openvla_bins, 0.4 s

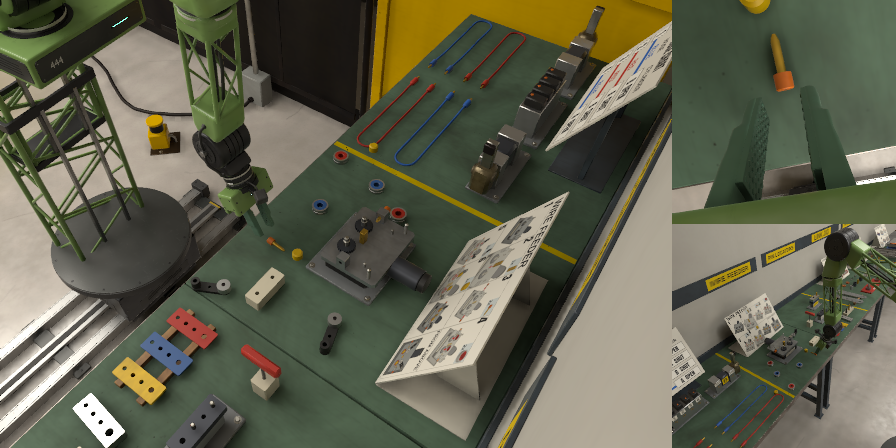R -161 15 1286, 29 77 57, -60 62 -51, 26. Base. Camera 1040, 1 -63 -77

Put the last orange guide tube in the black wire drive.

134 145 141 128 128 128 65 128 128 128
